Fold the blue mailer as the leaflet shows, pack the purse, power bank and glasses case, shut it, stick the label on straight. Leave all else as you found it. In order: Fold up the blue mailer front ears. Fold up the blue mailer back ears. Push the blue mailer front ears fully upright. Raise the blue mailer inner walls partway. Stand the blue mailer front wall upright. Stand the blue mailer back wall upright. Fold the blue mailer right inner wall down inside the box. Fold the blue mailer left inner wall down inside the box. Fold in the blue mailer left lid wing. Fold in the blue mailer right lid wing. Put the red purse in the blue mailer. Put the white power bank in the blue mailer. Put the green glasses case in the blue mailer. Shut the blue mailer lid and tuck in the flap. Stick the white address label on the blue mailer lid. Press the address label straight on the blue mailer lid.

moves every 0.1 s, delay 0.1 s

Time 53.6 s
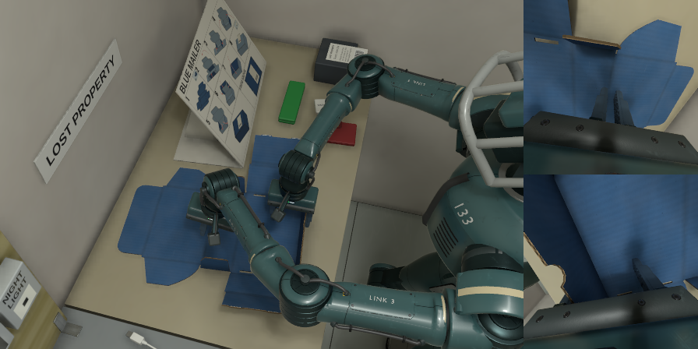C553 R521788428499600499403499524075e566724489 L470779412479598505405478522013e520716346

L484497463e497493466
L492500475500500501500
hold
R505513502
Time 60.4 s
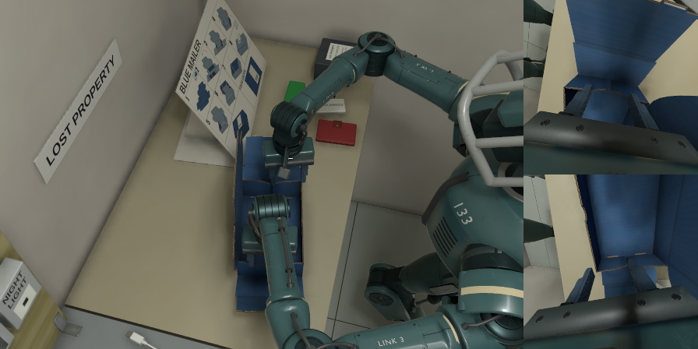C553 R519763442503600500401503489057e569712495 L507773390500600500400500504065e520710316

R494495525500482500500
R495495524500482501500
R495495524500482501500
R494495524500482501500
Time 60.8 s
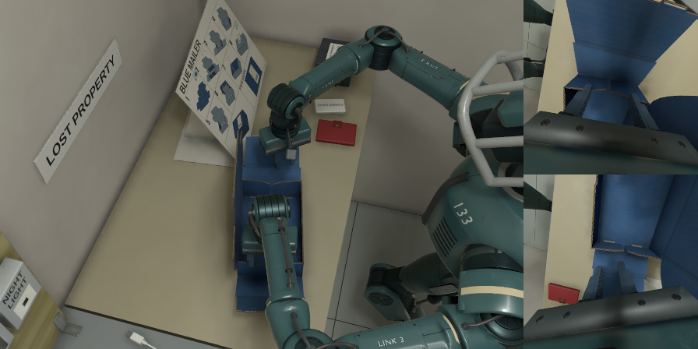C553 R517760451502600500406502466025e574711499 L507773390500600501400500504065e520710316

R494496524500481501500
R495497524500481501500
R495497524500482501500
R495498521500482501500
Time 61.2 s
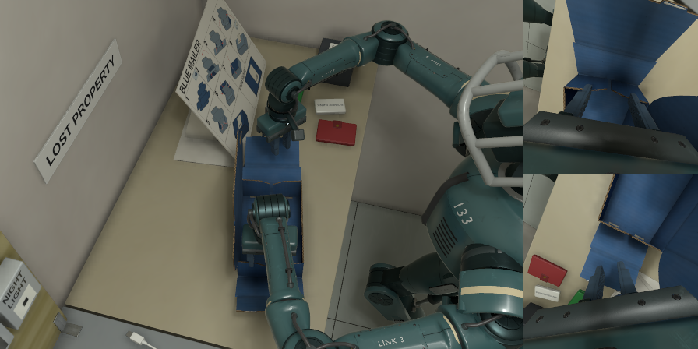C553 R515758463500600500420500439024e577710502 L507773390500600501400500504065e520710316

R494500520501482501500
R494502519501481502500
R495503519501482502500
R495503519501482502500
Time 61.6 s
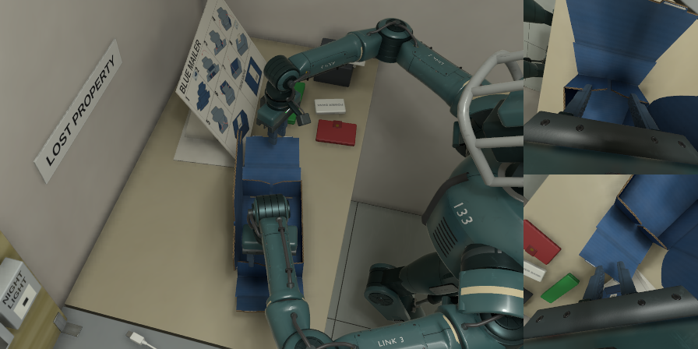C553 R513758471497600500440498420024e580710505 L507773390500600501400500504065e520710316

R495503517502482502500
R494503517502481502500
R494503518501482503500
R495503518501482503500
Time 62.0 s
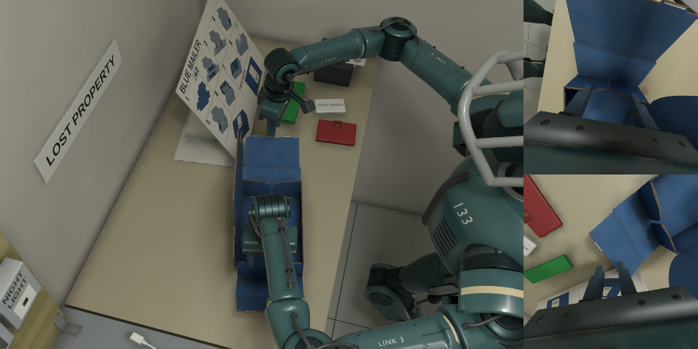C553 R511759479493600501463499407024e583710506 L507773390500600501400500504065e520710316

R495503517501482502500
R494505516501483502500
R494510513501485503500
R494524507501489505500
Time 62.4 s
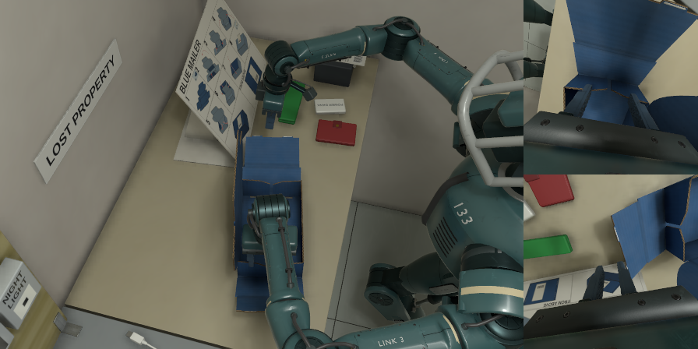C553 R509760486489599501488499401024e586711508 L507773390500600501400500504065e520710316

R494535501501494506500e505510503
R497527498e504506502
Re500503500
R499501499
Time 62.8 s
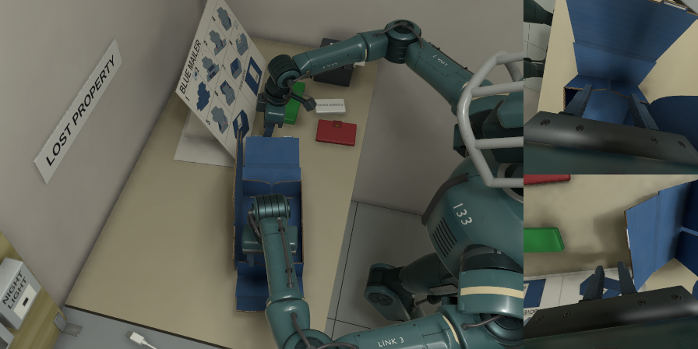C553 R507771487483599501496500400024e588715509 L507773390500600500400500504065e520710316

hold
R499501500
hold
R499497492500500502500 L500509499499500499505
R498489478500500506500 L500510499
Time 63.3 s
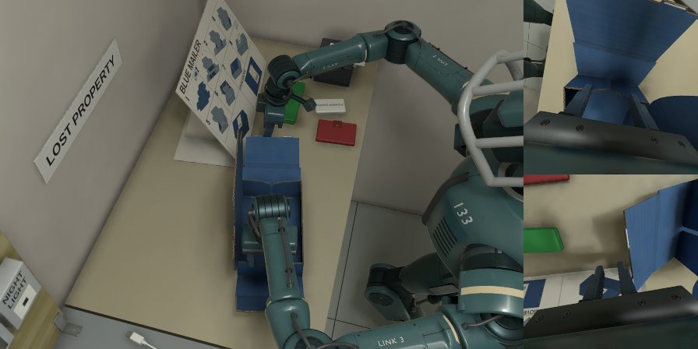C553 R507771487483599501495500400024e588715509 L507773390500600501400500504065e520710316

R498483468500500509500
R498482464500500511500
R498486463500500511540
R498489462500500512540
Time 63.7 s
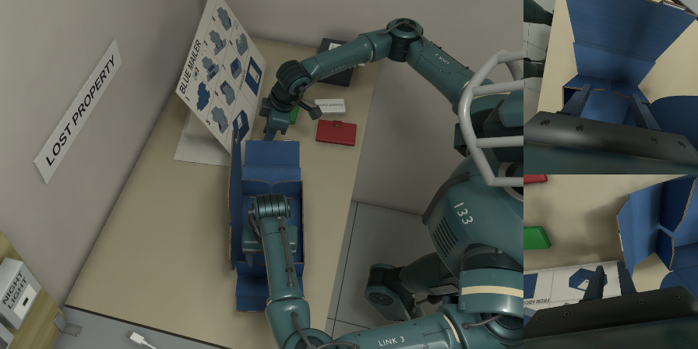C553 R507764475471596501495500400024e589714510 L507772390499600500400499504070e520710316

R498495460501499511540
R498503458500499508534
R498513458500499506500 L500512500500500499500
R497518463500499504500
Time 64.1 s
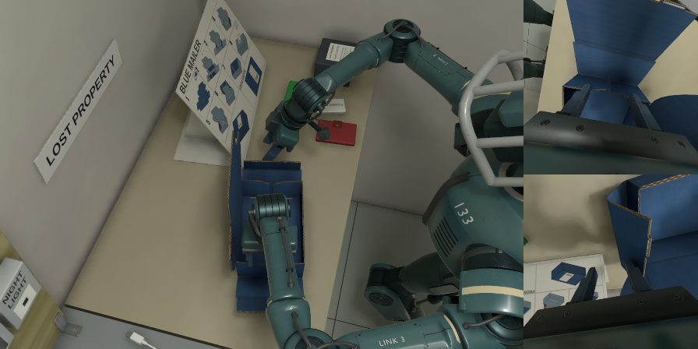C553 R506760459457590502495500400055e585714508 L507772390499600500400499504070e520710316

R498525472500499502500
R499534485
R499537494
R499536499
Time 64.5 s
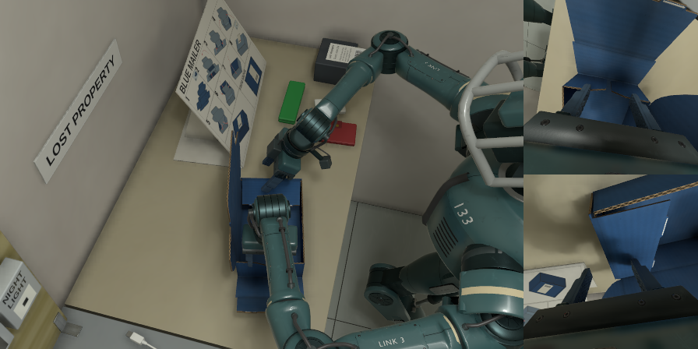C553 R505770448453588502495500400070e580719504 L507772390499600501400499504070e520710316

R500532498500500499478
R499526497
R499517496
hold
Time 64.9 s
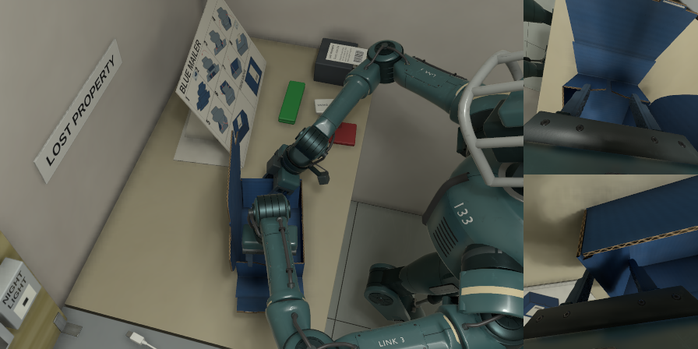C553 R505782446453588502495499400058e579725502 L507772390499600501400499504070e520710316

R499502502500500500460
R499501505500500500460
R499500506501500500461
R499501507
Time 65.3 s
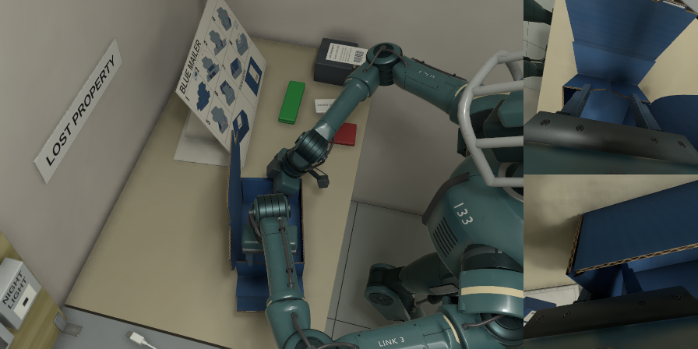C553 R505784446453588501496499400031e579726502 L507772390499600501400499504070e520710316

R499502505
hold
hold
hold
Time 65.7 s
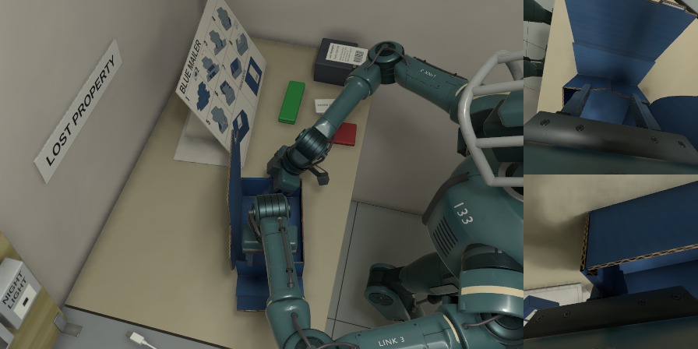C553 R505784448453588502496500400009e580726503 L507772390499600501400499504070e520710316

R499501500500501499515
hold
hold
R499501500501500500500
R499504501502500500500e498498499
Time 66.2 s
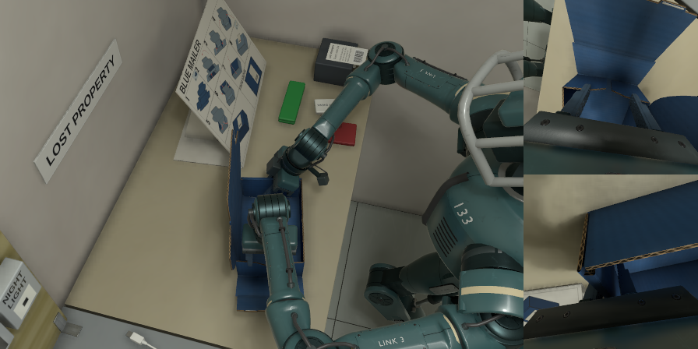C553 R505784448453588502495499400024e580726502 L507772390499600501400499504070e520710316

R498510503504499500500e496499497
R498513504504499500500
R499514503
R500515502 L501503497499498499500
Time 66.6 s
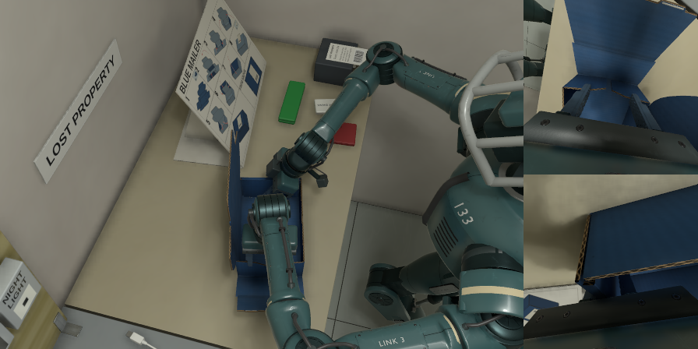C553 R505785448453588505496504400024e579725502 L507772390499600501400499504070e520710316

L502489496498495499500
R499510501499500500500 L501480494499491499500
R499501500497501501500 L500481491500486499500
R499497500496501502500 L499489486500482499500
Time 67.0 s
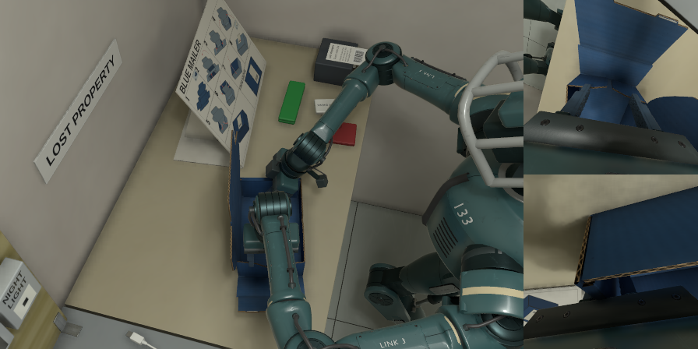C553 R505786448454589505497503400024e579725501 L508768388500600500400500496070e521708315

R499497499 L499491484500481500500
R500498499499500501483 L500491484500481500460e505492485
L499492484500481500460
L499493484500482500460
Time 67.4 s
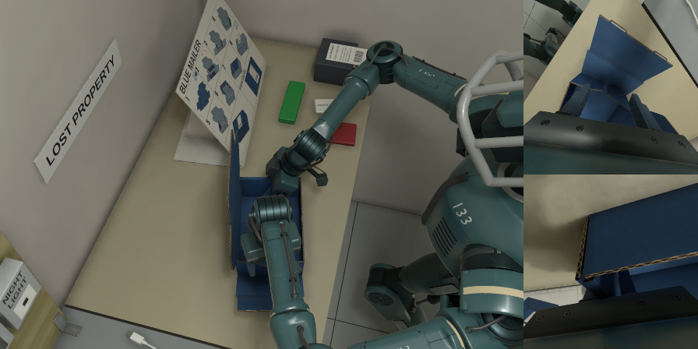C553 R505785448454589502496500400020e580725502 L508763382500600500405500470068e523705308

L500493484500482500465
L500492484500481500500
R499502500 L499492484500481499500
R499502500500500501497 L499493484500481500500
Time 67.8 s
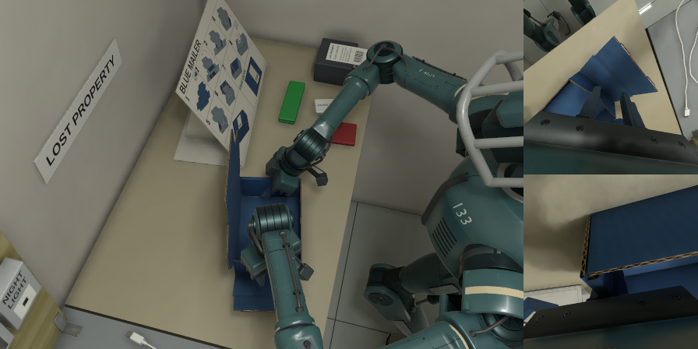C553 R505785448454589502496500400009e580725502 L507760375500600500417500445032e525704302

R500502500 L499495485500482500500
L499497485501482501500
L498500484501482501500
L497502483501481502500
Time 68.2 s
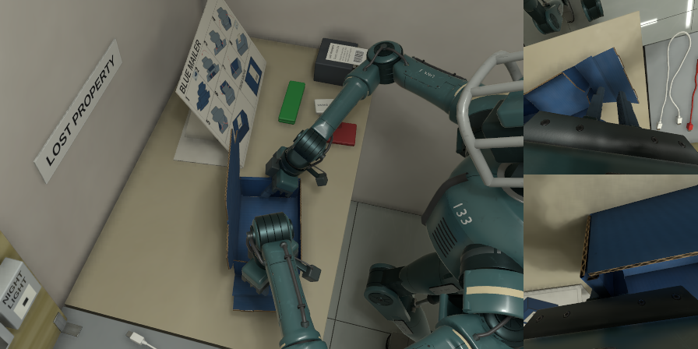C553 R505785448453588502496499400009e580725502 L507758369499600501435500424024e528703296

L497504483501481503500e509500485
L497505483501482503500e510499484
L496504484501482503500
L496505483501482503500
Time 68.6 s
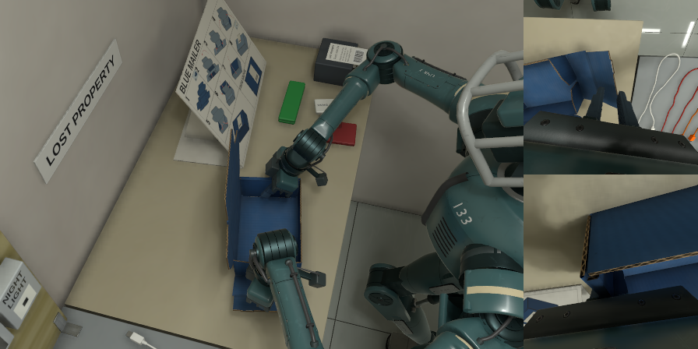C553 R505785448454589502496499400009e580725502 L506759361495600501458499409024e532703289

L497505483501482503500
L497506484501482503500
L496507485501483503500
L495517489501486504500
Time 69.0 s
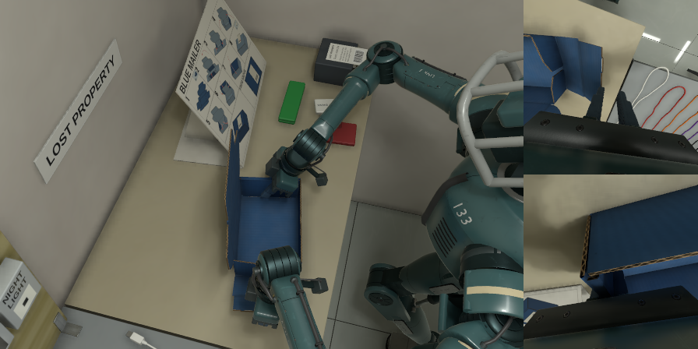C553 R505785448454589502496499400009e580725502 L504761354490599501484499401024e536705283

L495533497501492505500
L496529509501497507500
L499507524500499509500e488500514
L500488533500500510500e483490524
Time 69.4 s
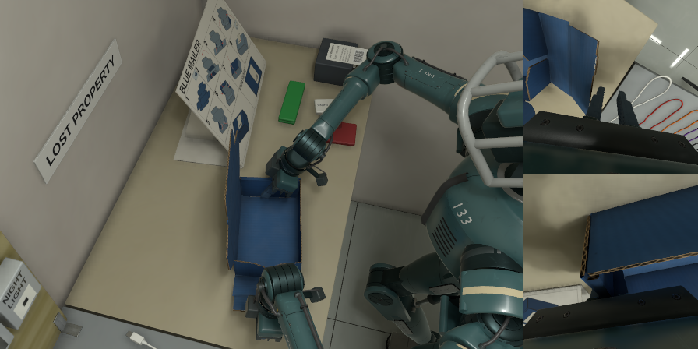C553 R505785448454589502496500400009e580725502 L503771353482598501497500400024e537709282

L501482537500500511500e482489526
L502485537500500512540
L501487538500500512540
L501494539500501511540
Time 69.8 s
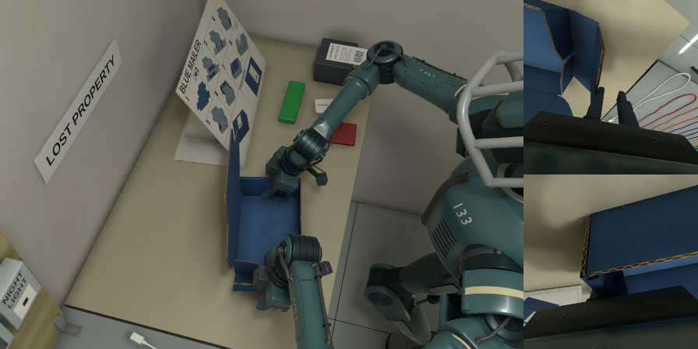C553 R505785448454589502496500400009e580725502 L503765367467594501498500400027e529705293

L501501542501501509534
L501510539500501506500
L501516536500500503500
L500523527500500502500e492509531
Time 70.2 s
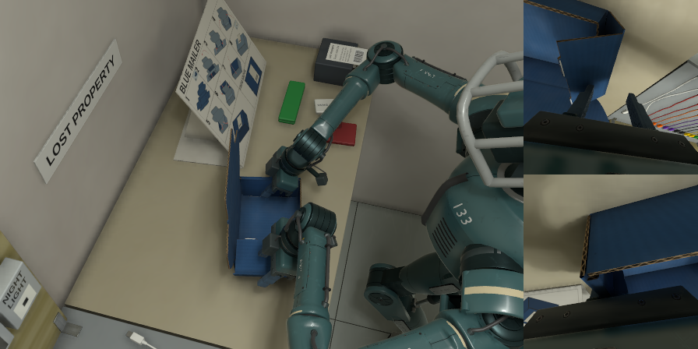C553 R505785448454589502496500400009e580725502 L503764384455589501497500400063e522706309

L500531515
L499535505
L499535501
L500531502500500499478
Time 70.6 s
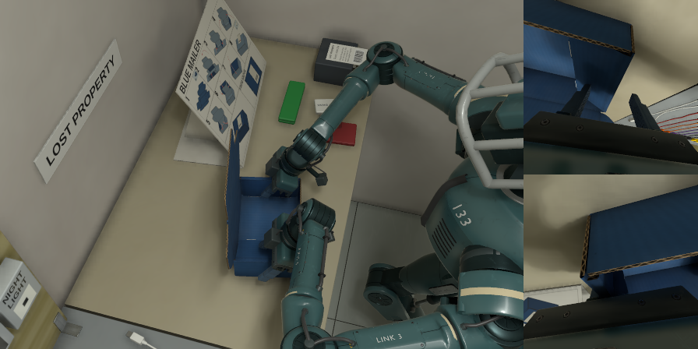C553 R505785448454589502496500400009e580726502 L503775391453588502498500400070e520711318

L500525504
L500516505
L500507502
L500501498499500500460
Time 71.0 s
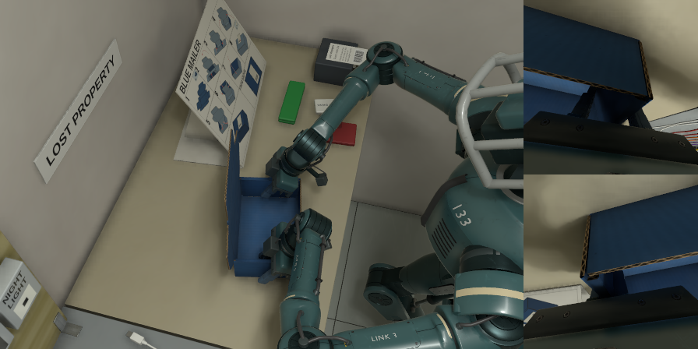C553 R505785448454589502496499400009e580726502 L504786393453588502498501400048e520717320

L499500495499500500460
L499500494500500500461
R500502503501500500500 L499500494
L499501496499500500500
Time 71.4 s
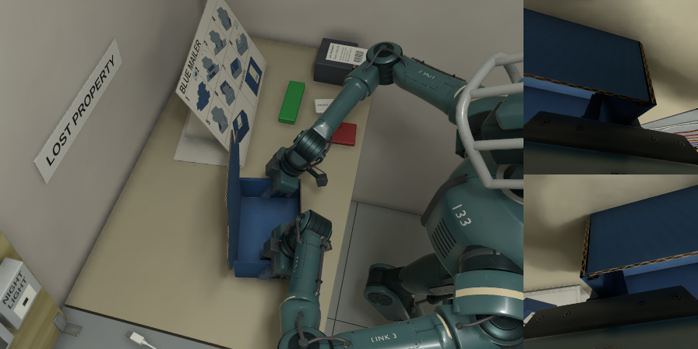C553 R505785447454589501496499400009e580726502 L504786392453588502497501400022e520718319

hold
hold
hold
R509501497500506501500 L496500498500506500500
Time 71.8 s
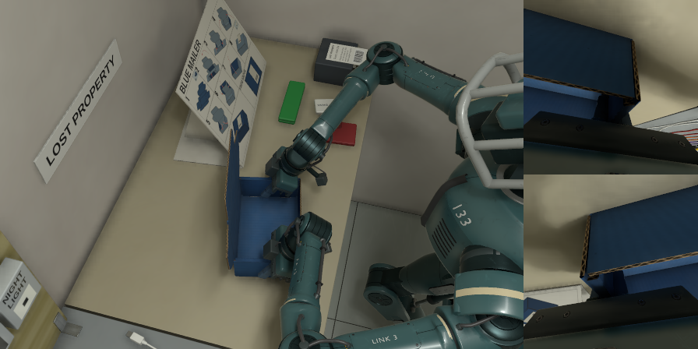C553 R505785448454589502496500400009e580726502 L504786391453588501497500400009e520717318

R518501494500512501500 L493500497500512500500
R522501492501515501500 L492500496500514500500
R520501493501514501500 L493500497500513500500
R513501496500508501500 L495499499500508500500
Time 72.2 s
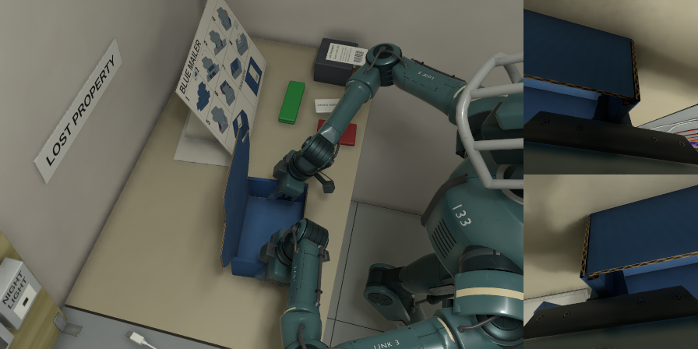C553 R511785446455589509481500402009e579727502 L501786390454588508482500402009e521717313

R505502499 L498500500500502500516
hold
hold
hold
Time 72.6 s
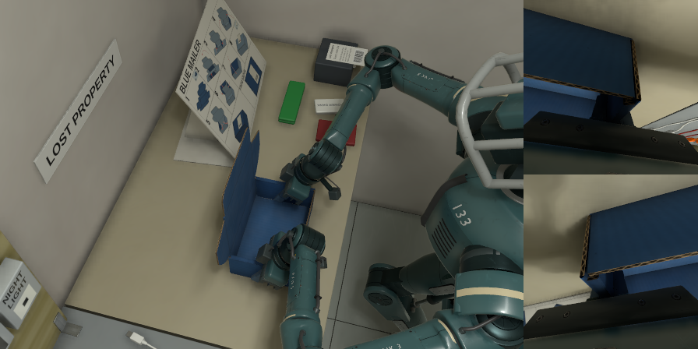C553 R514785445455589512474499403009e579728501 L500786390454588512475500403017e522716311

L500501500500500500500
L497507500498501500500
L494513500496501501500
L495514500
